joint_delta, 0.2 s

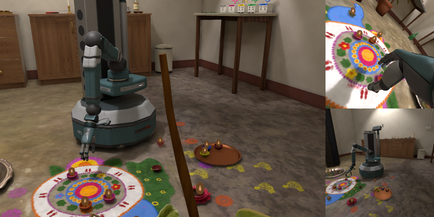R joints 61 54 120 -32 0, 307 -418 120, 0 -1 -100, 49 -87 1, 67, tips 15 6 125, 22 88 125, 4 88 125. Torso joints 25. Base. Camera 1453 -1146 815, -63 71 -32, 75 66 0

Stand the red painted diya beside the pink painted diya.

R427489556459502501t500500500i500500500m500500500 B500500500
